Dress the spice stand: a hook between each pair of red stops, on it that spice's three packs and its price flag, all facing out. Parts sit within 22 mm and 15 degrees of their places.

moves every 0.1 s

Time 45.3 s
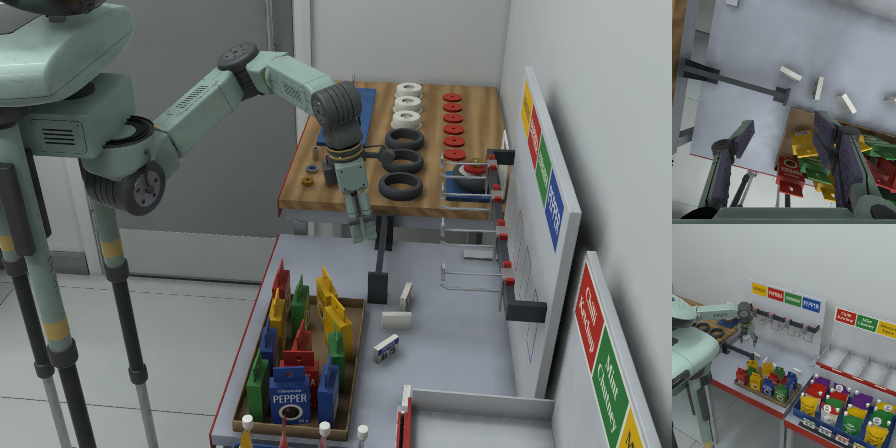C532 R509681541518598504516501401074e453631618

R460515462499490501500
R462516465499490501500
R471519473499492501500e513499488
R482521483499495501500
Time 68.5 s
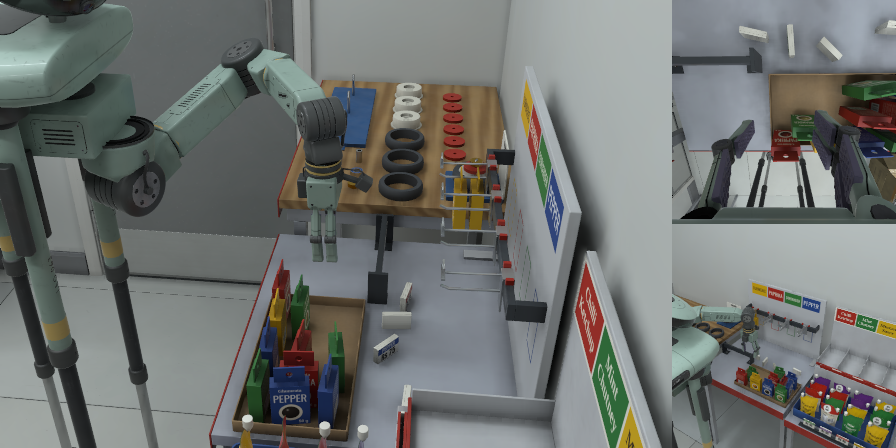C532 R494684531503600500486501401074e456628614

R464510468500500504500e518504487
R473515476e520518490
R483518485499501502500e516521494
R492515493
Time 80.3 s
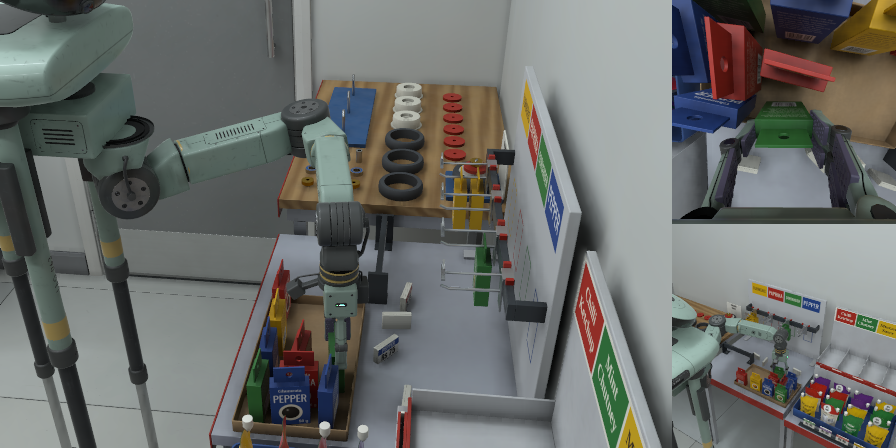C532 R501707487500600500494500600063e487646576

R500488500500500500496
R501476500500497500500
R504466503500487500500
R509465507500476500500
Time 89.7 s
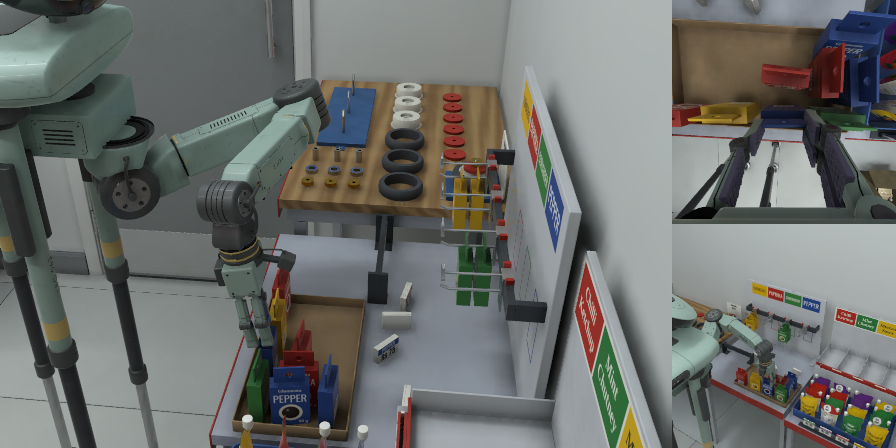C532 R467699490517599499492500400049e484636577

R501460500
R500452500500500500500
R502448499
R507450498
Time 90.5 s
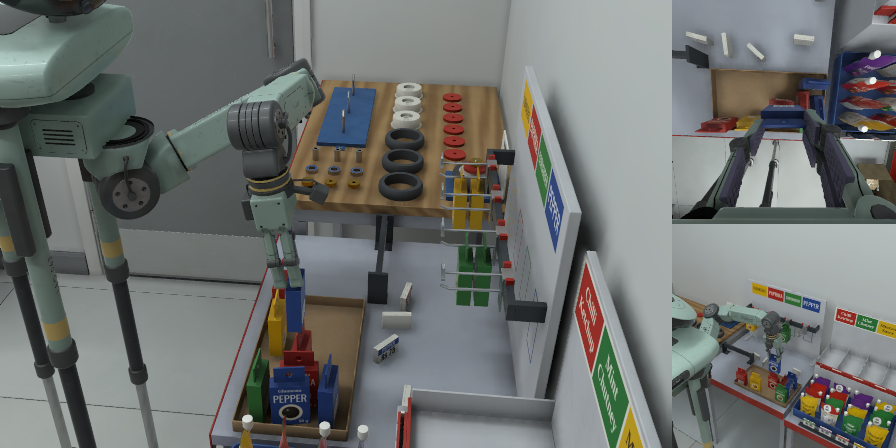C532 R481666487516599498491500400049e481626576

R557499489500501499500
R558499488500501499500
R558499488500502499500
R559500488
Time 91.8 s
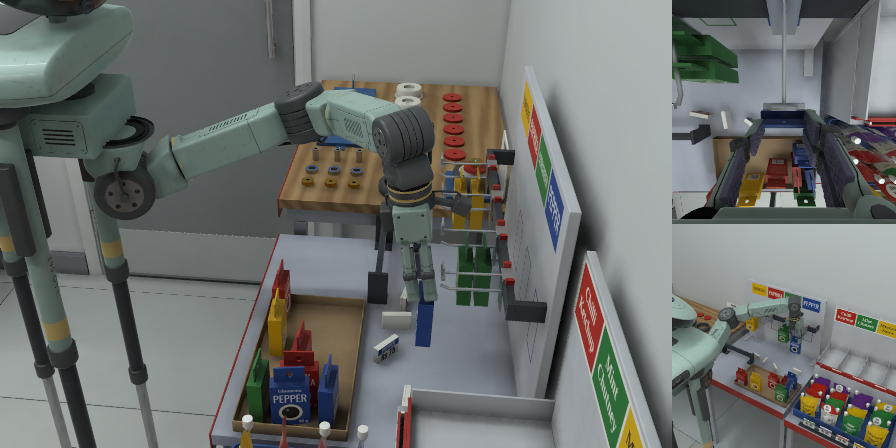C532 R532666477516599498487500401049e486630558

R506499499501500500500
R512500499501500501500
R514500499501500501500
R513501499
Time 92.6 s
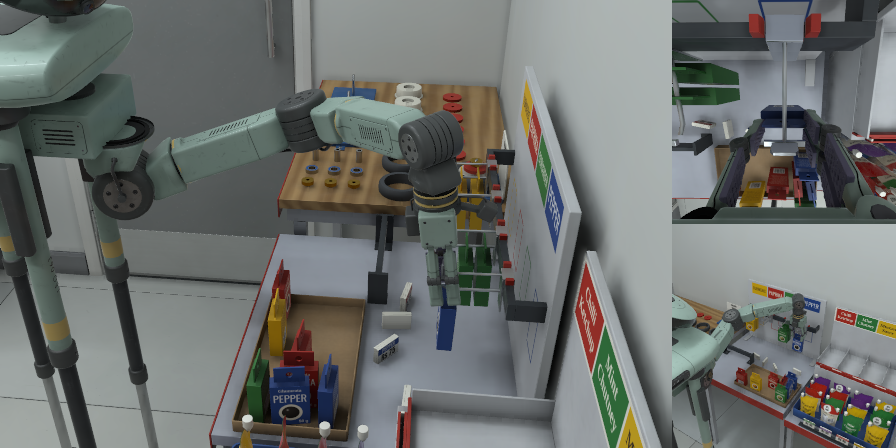C532 R542667476515599499487501401049e487631551

R524499497
R525499497
R525499497
R523500497
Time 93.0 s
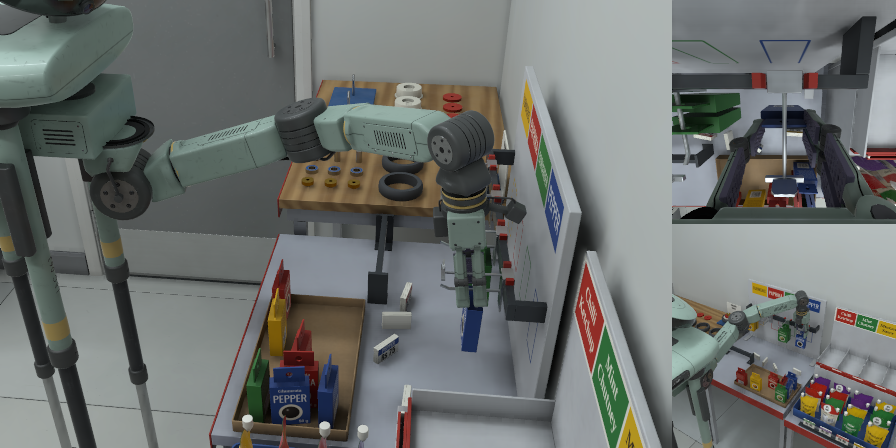C532 R552667475515599499487501401049e487632541

R515501498
R508501499
hold
hold
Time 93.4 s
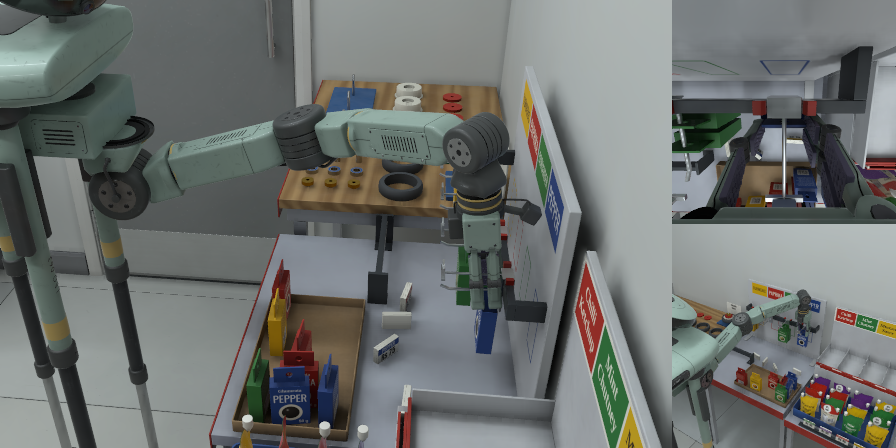C532 R557667474516599499487501401049e487633537

hold
R500500500500500500511
hold
hold
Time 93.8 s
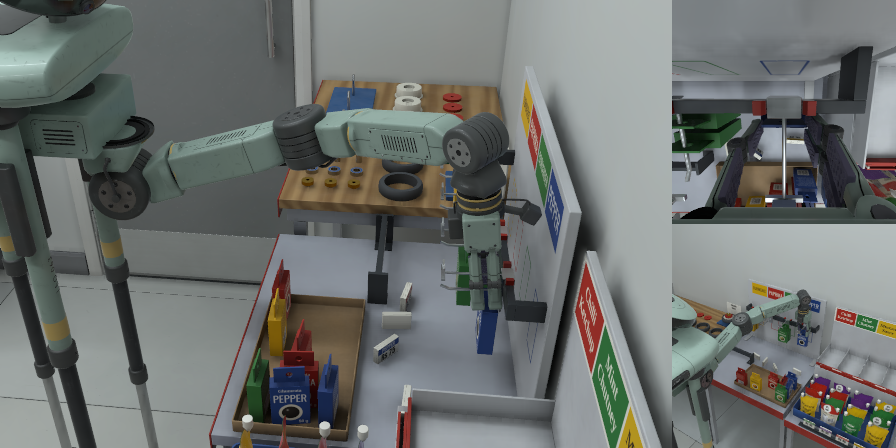C532 R557667474516599499487501401056e487633537

hold
hold
hold
hold
hold
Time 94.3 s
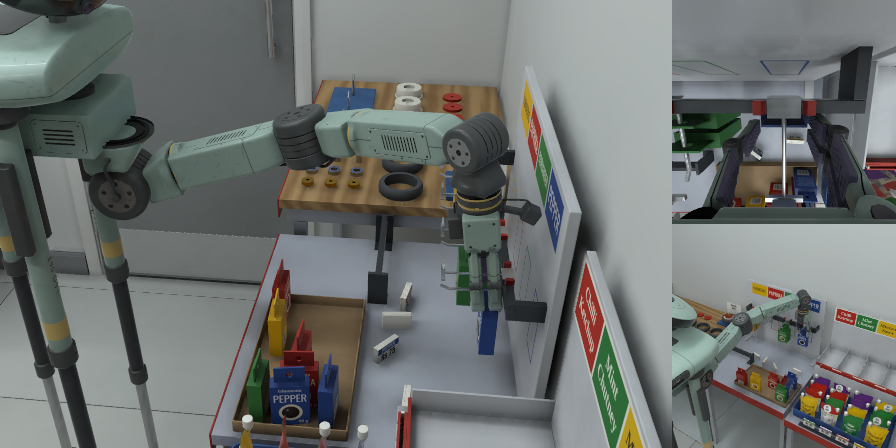C532 R557667474516599499487501401060e487633537

R487500502500500500514
R474500503
R461500505e502499538
R451500505e501500539
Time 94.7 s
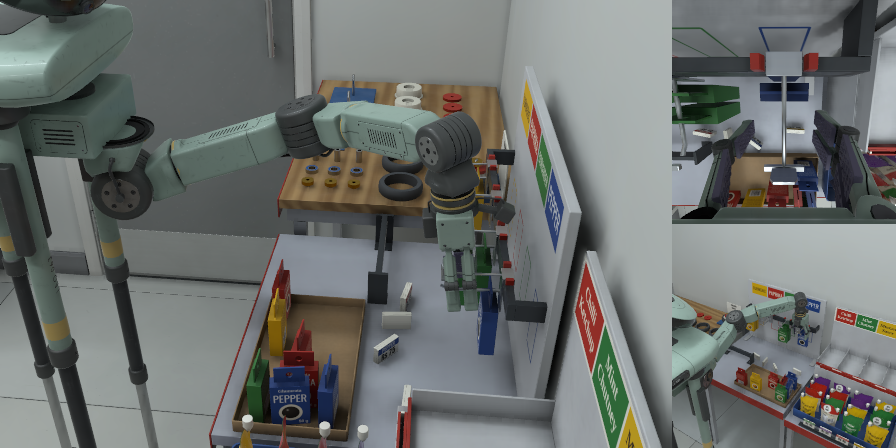C532 R545667475516599499487501401074e487632546

R446502505
R446504504
R447512497500501501500
R447520490
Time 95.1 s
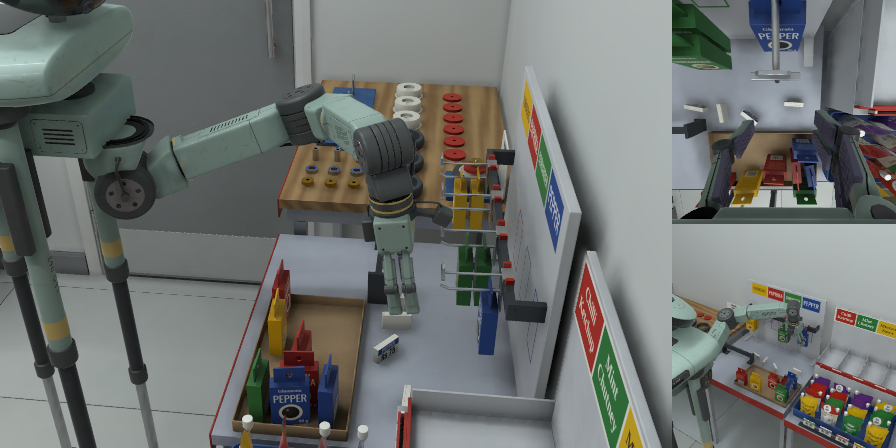C532 R524670476517599498486501401074e487632560

R449525485500501501500
R448528483500501501500
R449528483499502501500
R452528483
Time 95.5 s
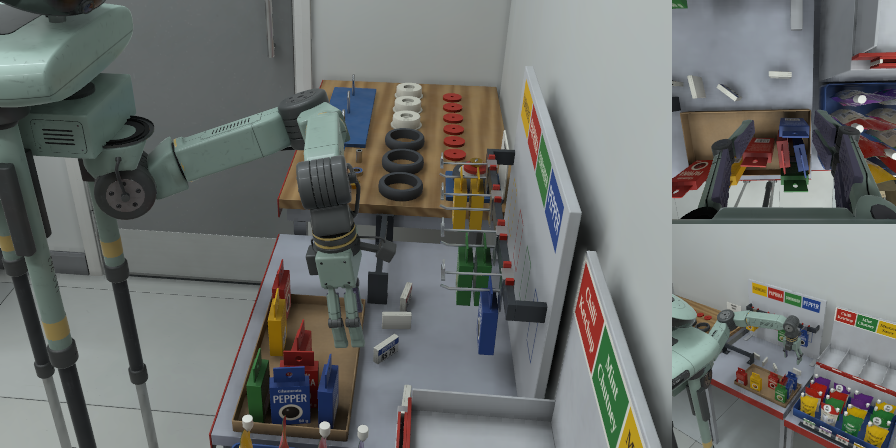C532 R503682469517599497484500401074e488634560

R463528487e505514493
R478527492500501500500
R489520497
R497508499
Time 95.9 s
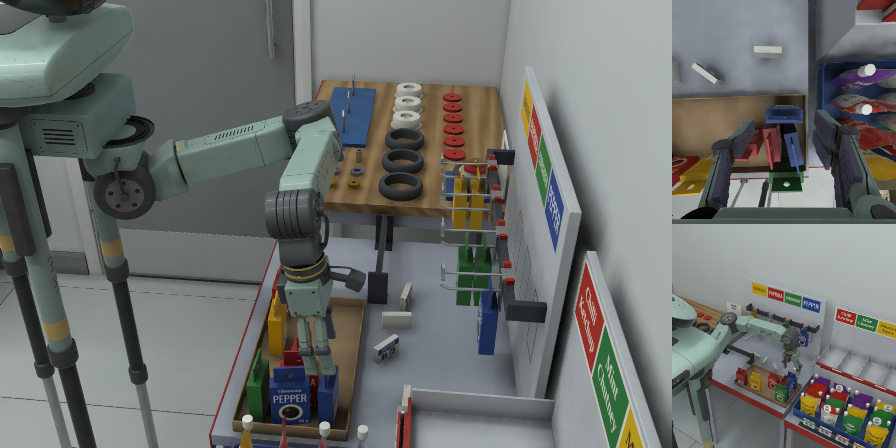C532 R494691466517599497483500401074e489639558

R500502500
hold
hold
hold
R500508500
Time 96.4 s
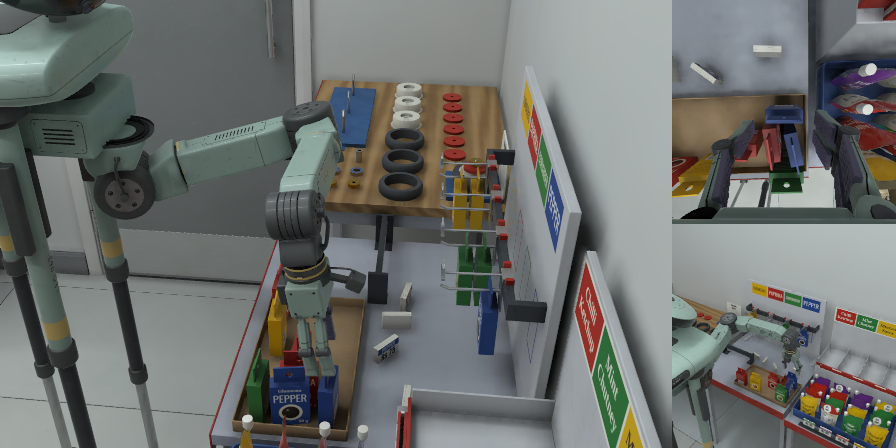C532 R494691466517599497483500401074e489639558

R500518499
R500529499
R501531499
R500529500
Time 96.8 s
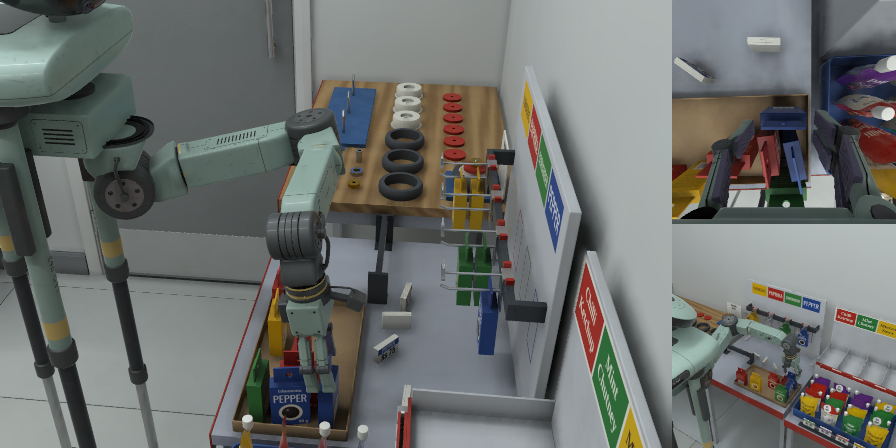C532 R494701466517599497483500401074e490644558

R500522500
R500512500
hold
R500500500
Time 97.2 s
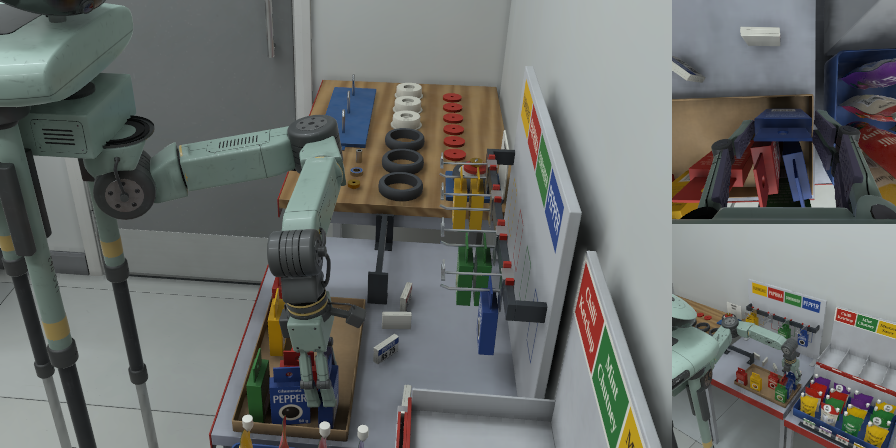C532 R495707466517599497483500401074e491647558

R500500500500500500486
hold
R500501500
hold
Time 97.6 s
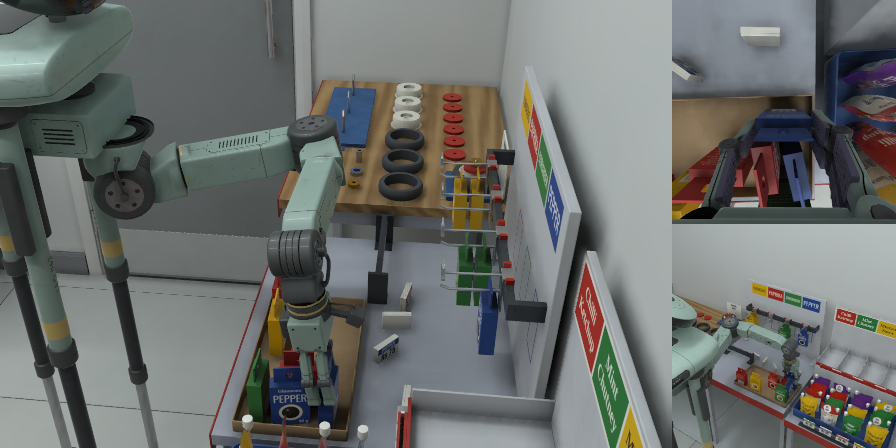C532 R495707466517599497483500401064e491647558

hold
hold
R500501500500500500496
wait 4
R500490500
R501477501
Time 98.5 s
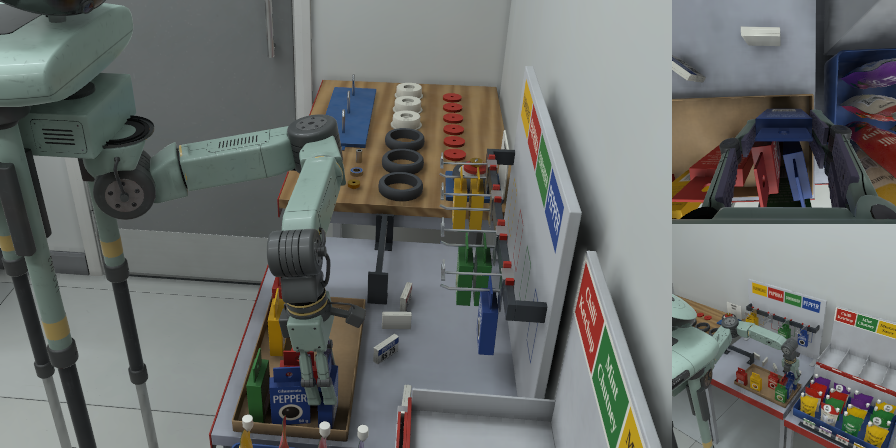C532 R494706466517599497483500401063e490646558

R508464503500499500500
R516458506
R529460509500499500500
R538464513500499500500
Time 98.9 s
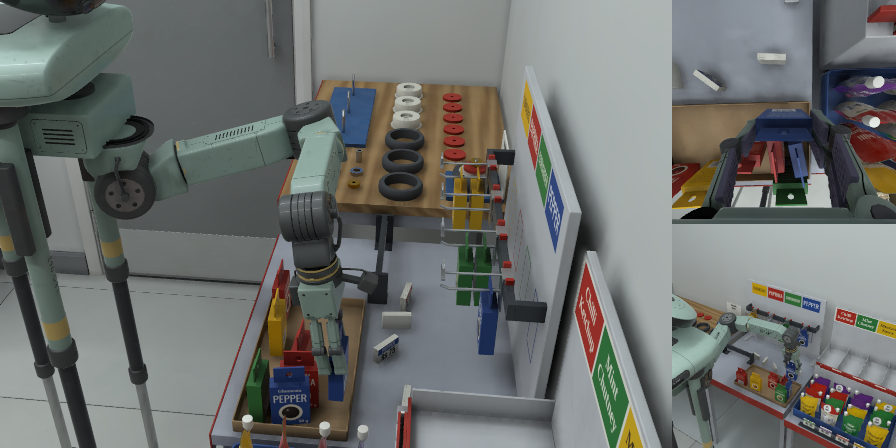C532 R499693468517599497484500401063e489639560

R544469515
R545472515500498500500
R545473514
R544474514
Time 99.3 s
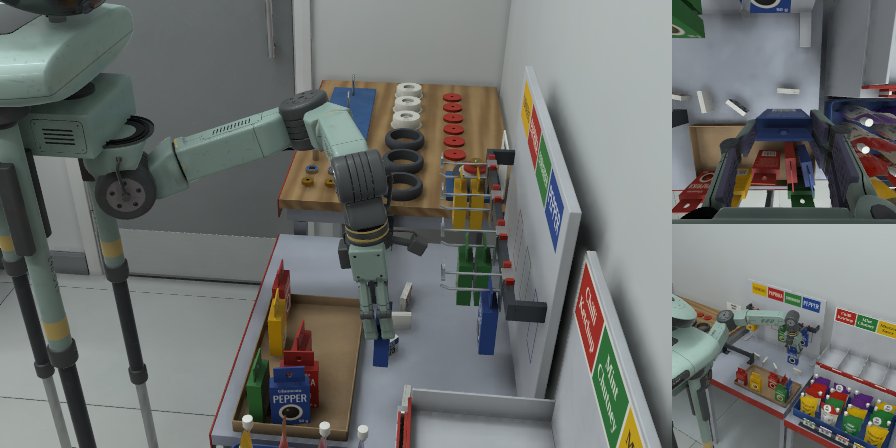C532 R519679474516599498486500401063e488635562

R539479510500499499500e500497493
R532488506
R520495501
R509499500
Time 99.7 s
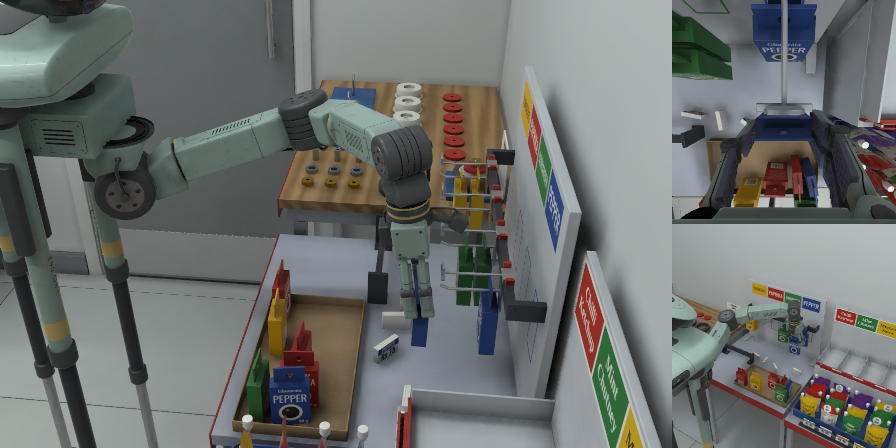C532 R532672477516599498487500401063e488634559

hold
R501500500
hold
hold
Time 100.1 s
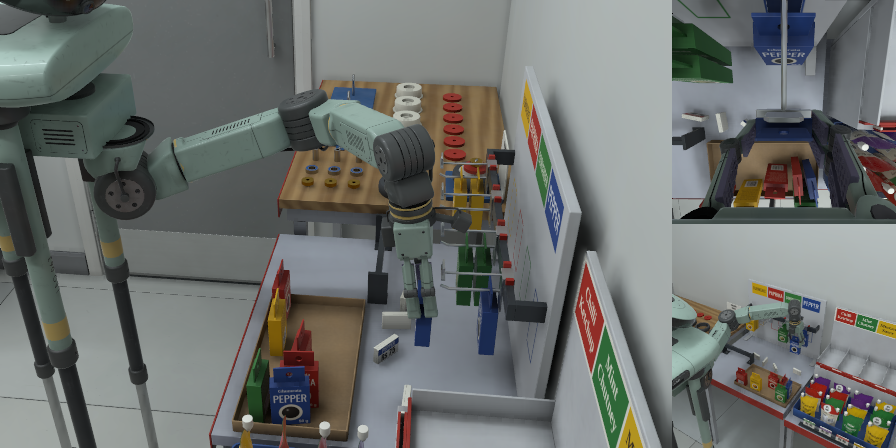C532 R533672477516599498487500401063e488634559

hold
R507500500500500499500
R514500499
R516500498
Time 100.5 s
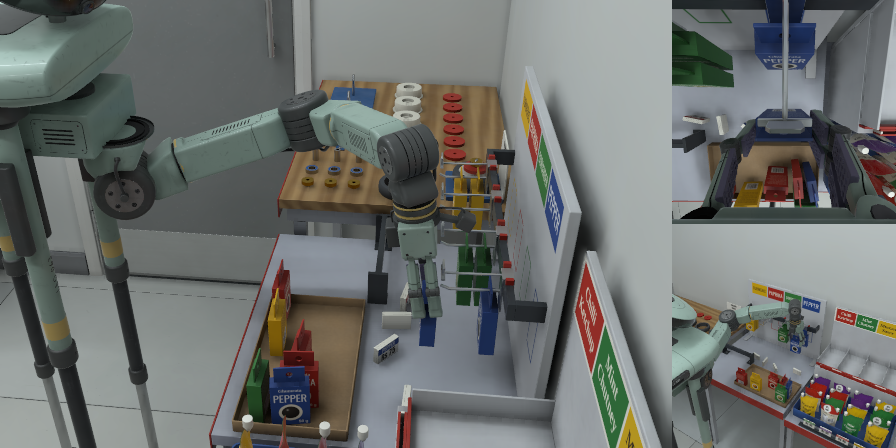C532 R536672477517599498487500401063e488634557

R514501498
R513503498
R513505498
R514504498
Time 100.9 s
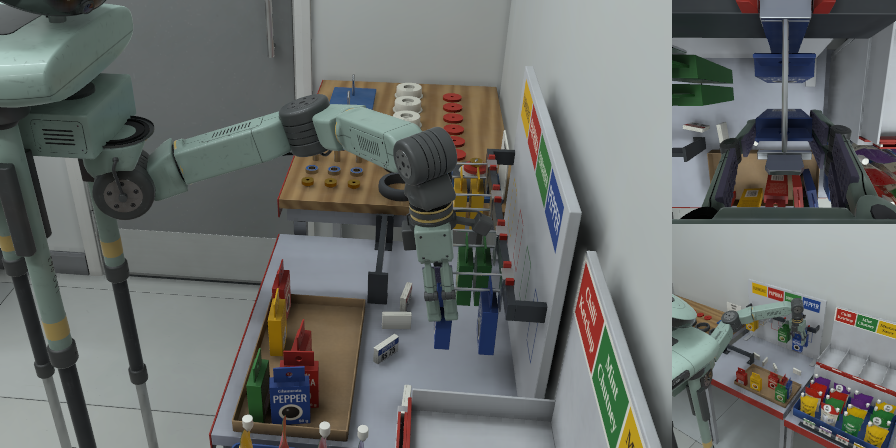C532 R541674476517599498487500401063e488635554

R516501498
R517499498
R515499498
R510500499
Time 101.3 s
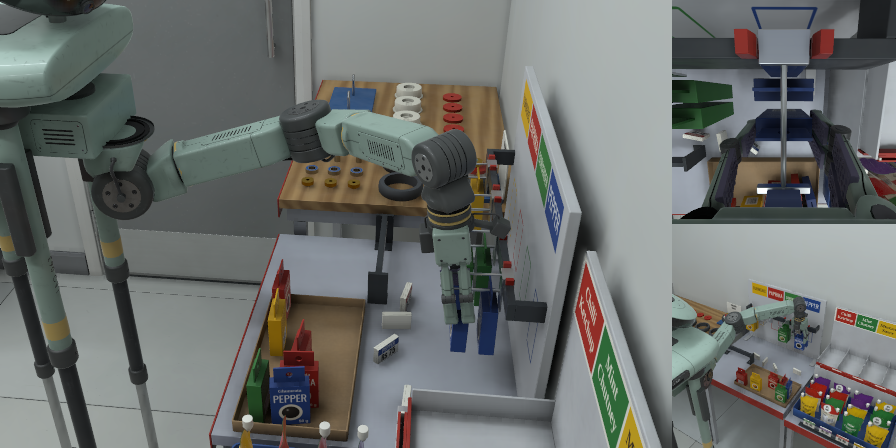C532 R548674475517599498487500401063e489636549

R505501500
R501501500
hold
hold
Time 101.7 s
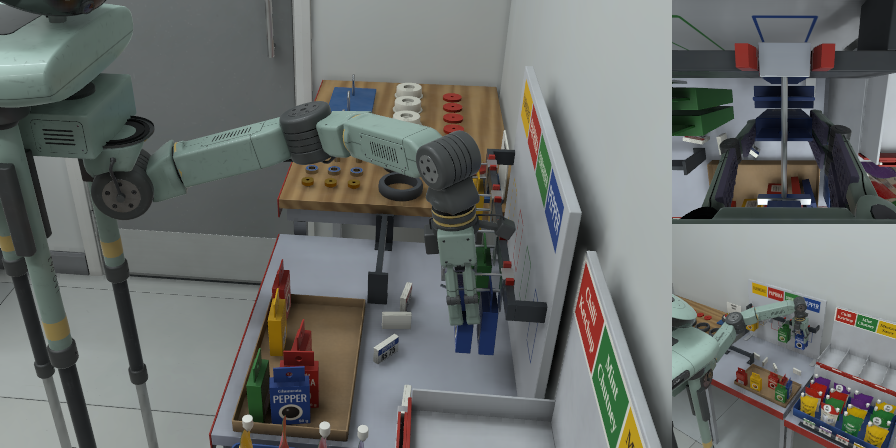C532 R549674475517598498487500401063e489636549

hold
R500500500500500500511
hold
hold
hold
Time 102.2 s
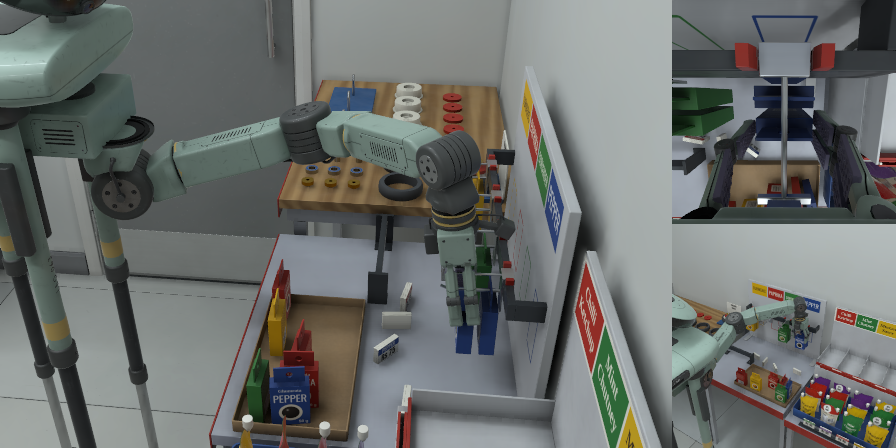C532 R549674475517598498487500401074e489636549

hold
hold
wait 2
R489500501
R477500503
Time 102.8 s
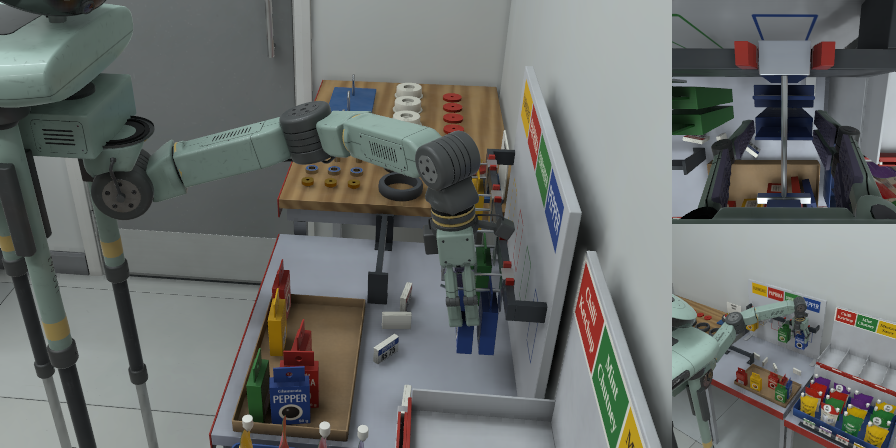C532 R548674475517598498487500401074e489636550

R464499505
R457500505
R451502503
R448505501
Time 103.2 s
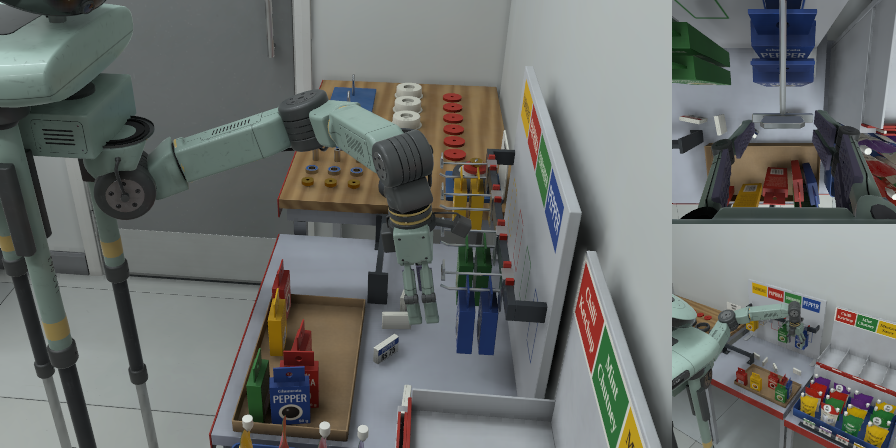C532 R531675477518598497487500401074e487634560

R448507498
R446509495
R446510493e500502504
R447510492
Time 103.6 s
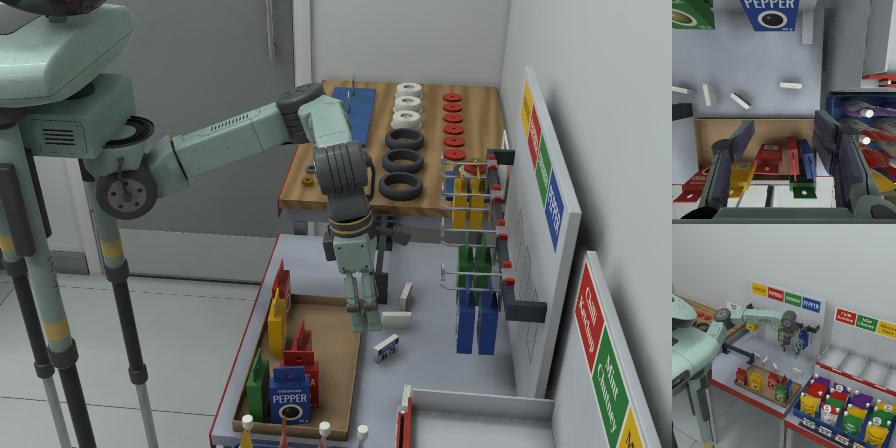C532 R509678475518598498487500401074e487634565

R447510492
R447510493
R446510493500501501500
R447510493
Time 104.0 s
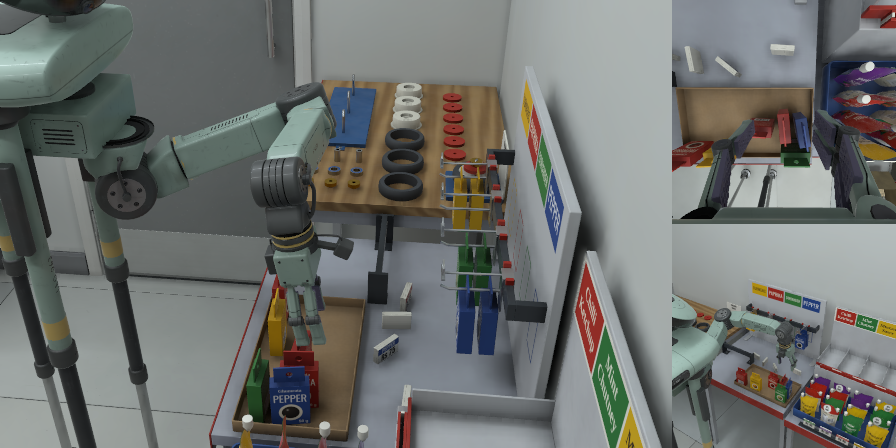C532 R488682473518598498487500401074e486633563

R448510493
R451512493e502500482
R463516495
R478519497
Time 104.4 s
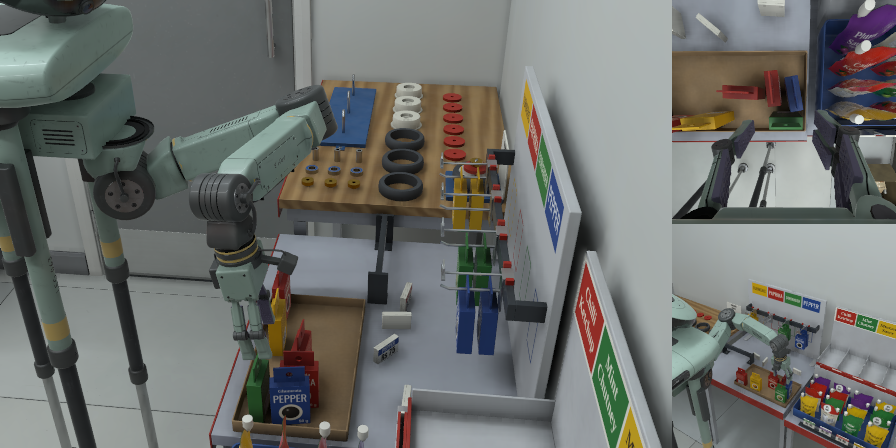C532 R468687470518598498486500401074e487632557

R490515499
R497507499500500501500
R500502500
hold
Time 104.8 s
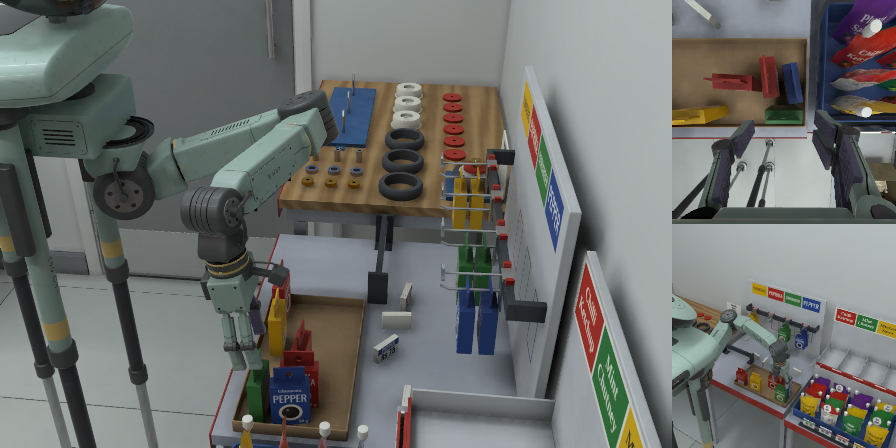C532 R466691470517598498486500401074e488633556

hold
hold
R500509500
R499519500
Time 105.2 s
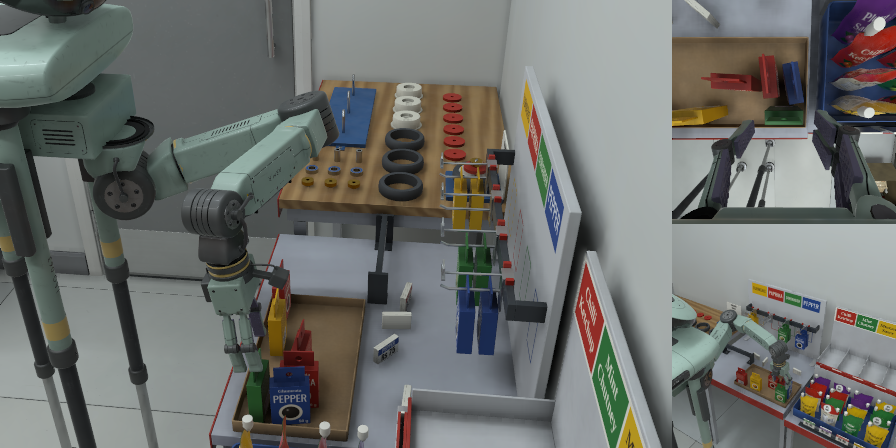C532 R466693470517599498486500401074e488634556

R499528500
R500531500
R500529500
R499523500
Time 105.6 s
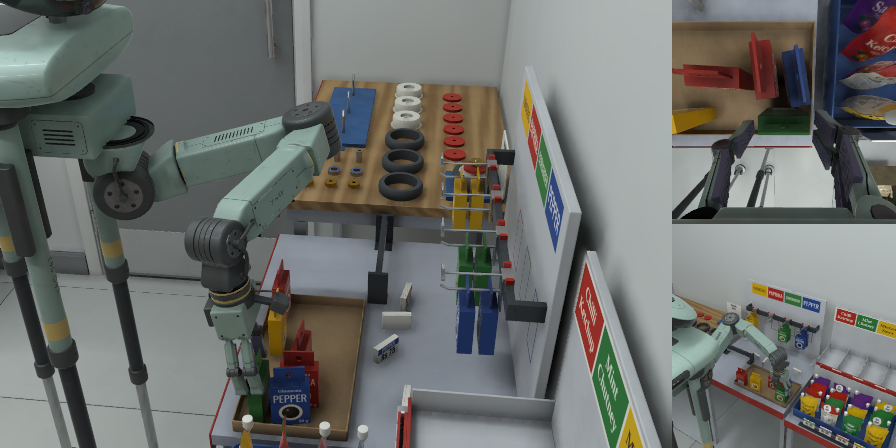C532 R466705470517599498486500401074e489639555

R499513500
hold
hold
R500500500500500500486
hold
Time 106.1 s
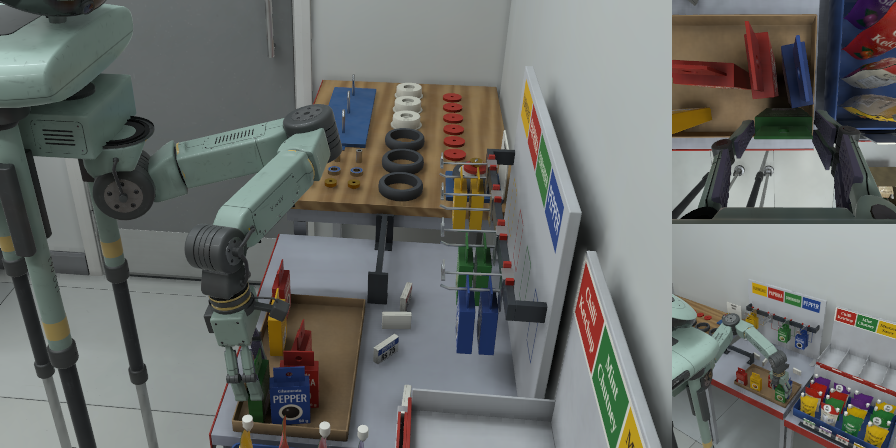C532 R465707470517599498486500401074e490640555

hold
hold
hold
hold
R500500500500500500496
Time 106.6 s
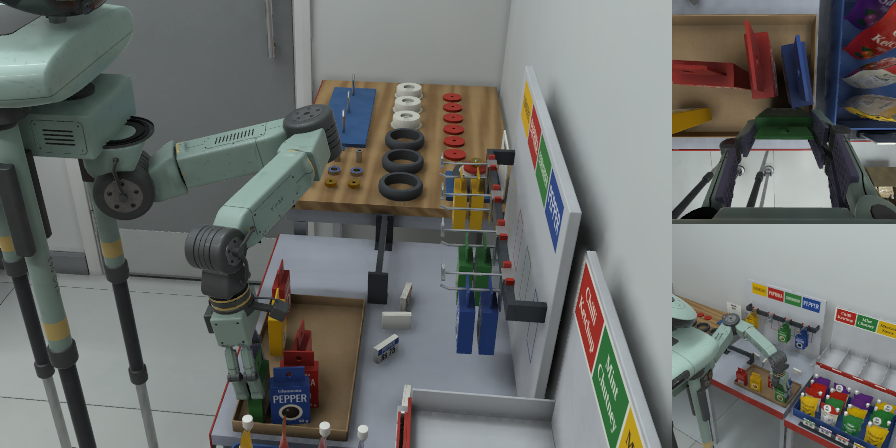C532 R465707470517599498486500401063e490640555

hold
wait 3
R500489501
R500476501
R501462500e496485503
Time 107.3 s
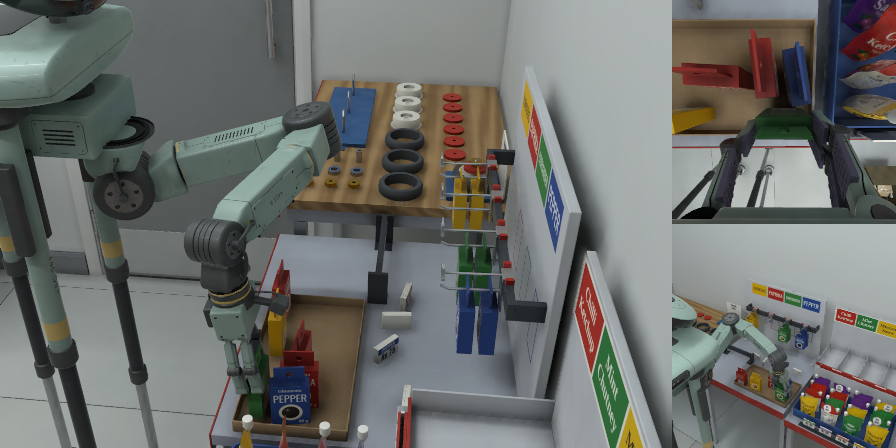C532 R465703470517599497486500401063e489638555

R501454499e495483502
R500450500
R501450501
R508455505
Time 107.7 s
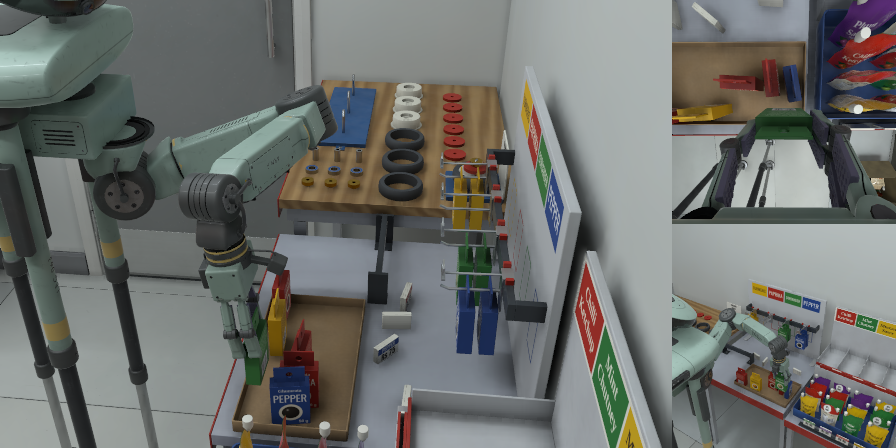C532 R466683470517599497486500401063e486630557

R517462509
R531476517
R542489524
R548498527e500516532
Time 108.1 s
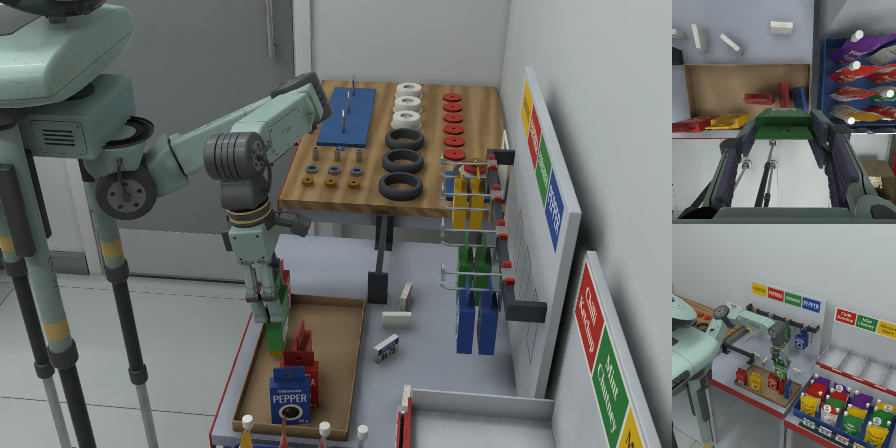C532 R477672476517599497486500401063e484628565

R549500529e499516531
R548500528
R549500528
R550500528
